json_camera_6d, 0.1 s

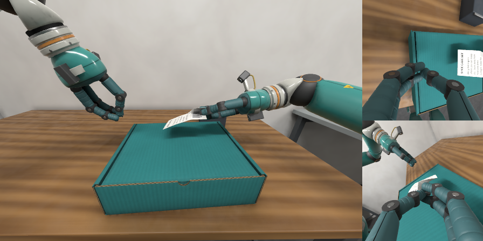R 64 -22 321, -97 21 15, 17 8 98, 0, tips 0 -2 143, 12 6 146, -12 2 145. L -164 -21 311, 30 70 64, 95 -26 -16, 0, tips 0 4 144, 12 -4 147, -12 -5 146. Base. Head 0 24. Camera 1075, 0 -91 -40
{"right": {"position": [0.064, -0.022, 0.321], "rotation": [-0.192, -0.975, 0.112, 0.170, 0.079, 0.982], "gripper": 0.000, "thumb": [0.000, -0.002, 0.143], "index": [0.012, 0.006, 0.146], "middle": [-0.012, 0.002, 0.145]}, "left": {"position": [-0.164, -0.021, 0.311], "rotation": [-0.055, -0.662, 0.748, 0.953, -0.258, -0.158], "gripper": 0.000, "thumb": [0.000, 0.004, 0.144], "index": [0.012, -0.004, 0.147], "middle": [-0.012, -0.005, 0.146]}, "base": [0.000, 0.000, 0.000], "head": [0.000, 0.416]}

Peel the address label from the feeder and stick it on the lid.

{"right": {"position": [0.054, -0.011, 0.315], "rotation": [-0.273, -0.961, 0.041, 0.123, 0.007, 0.992], "gripper": 0.001, "thumb": [0.000, 0.005, 0.139], "index": [0.012, -0.003, 0.142], "middle": [-0.012, -0.002, 0.142]}, "left": {"position": [-0.164, -0.021, 0.311], "rotation": [-0.055, -0.662, 0.748, 0.953, -0.258, -0.158], "gripper": 0.000, "thumb": [0.000, 0.002, 0.144], "index": [0.012, -0.003, 0.145], "middle": [-0.012, -0.005, 0.145]}, "base": [0.000, 0.000, 0.000], "head": [0.000, 0.416]}
